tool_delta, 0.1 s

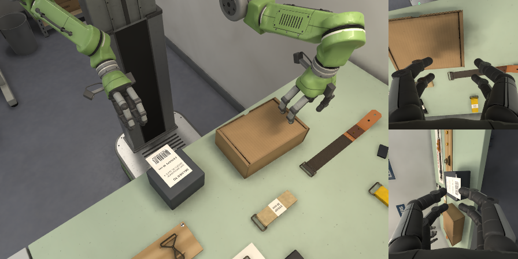R -167 641 484, 47 50 -73, -32 87 38, 22, tips 18 -19 147, 18 19 146, -18 18 146, -18 -19 146. L 290 628 517, -4 100 3, 90 2 44, 80, tips 18 48 147, 18 -48 147, -18 -48 147, -18 48 147. Base. Camera 785, -1 81 58, 100 1 0

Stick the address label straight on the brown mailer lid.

R495497503500500500501i500500500m500500500r500500500 L498508503501500500501t500500500i500500500m500499500r500500500 B497495501
